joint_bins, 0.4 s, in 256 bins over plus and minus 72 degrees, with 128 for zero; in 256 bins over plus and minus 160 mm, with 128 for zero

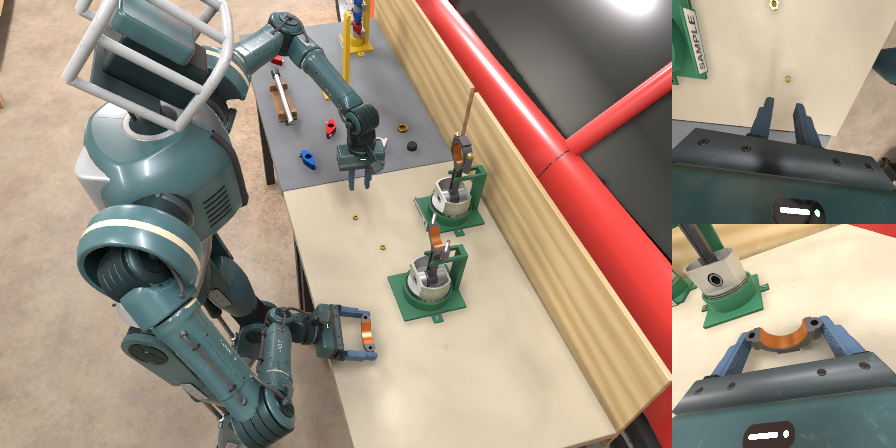R joints 46 29 -116 103 -37 -77 -65, 410 -65 29, 91 19 -38, 20 -98 -1, 94. L joints 65 71 -87 118 -107 75 -27, 365 312 124, 0 0 -100, -97 -25 0, 29. Torso joints 467. Base. Camera 392 -715 1170, -5 65 -76, 100 9 0

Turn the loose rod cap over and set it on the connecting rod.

130 131 137 140 129 125 136 196 128 128 128 128 128 128 128 66 128 128 128 128
